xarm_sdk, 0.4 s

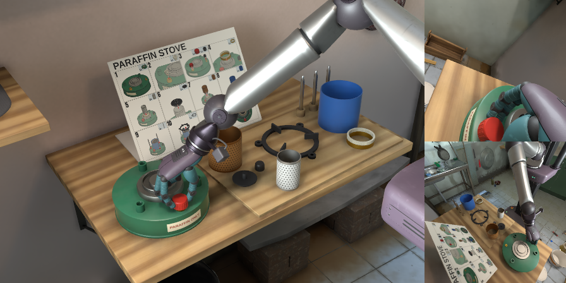R 535 372 88, 0 -1 -100, 29 96 -1, 27, tips 11 23 124, 24 64 125, 6 66 125, -10 43 56, -22 42 51. Base. Camera -318 747 868, 73 -40 -56, -51 -86 -4
arm.set_servo_cartesian([534.7, 372.2, 88.1, -179.4, 0.1, 163.0])
arm.set_gripper_position(242)
arm.move_thumb(11.2, 22.7, 123.8)
arm.move_index(23.7, 63.9, 125.3)
arm.move_middle(6.5, 66.3, 124.8)
arm.move_ring(-10.1, 43.2, 55.6)
arm.move_little(-21.8, 41.7, 51.0)
base.move(0.0, 0.0, 0.0)

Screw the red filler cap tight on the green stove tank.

arm.set_servo_cartesian([535.4, 370.8, 87.0, -179.5, 0.0, 127.0])
arm.set_gripper_position(108)
arm.move_thumb(17.9, 46.5, 117.9)
arm.move_index(22.7, 53.9, 122.3)
arm.move_middle(5.8, 54.9, 120.9)
arm.move_ring(-10.4, 42.7, 55.7)
arm.move_little(-21.2, 41.3, 51.4)
base.move(0.1, 0.1, 0.0)
